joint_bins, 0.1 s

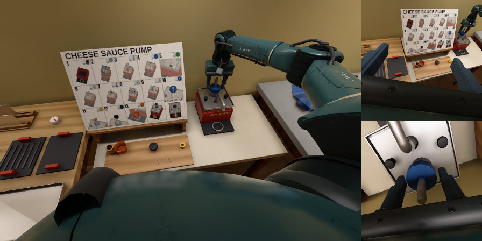R joints 71 48 -81 57 -97 80 -147, 553 -422 162, -1 0 -100, 42 91 0, 57. L joints 14 52 58 142 -71 98 7, 291 295 532, 72 -56 -40, -63 -78 -6, 110. Torso joints 483. Base. Head -25 52. Camera 97 -32 644, 56 -26 -79, -42 -91 0

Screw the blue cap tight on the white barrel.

127 128 129 128 128 128 163 107 128 128 128 128 128 128 128 255 128 128 128 128 128 128
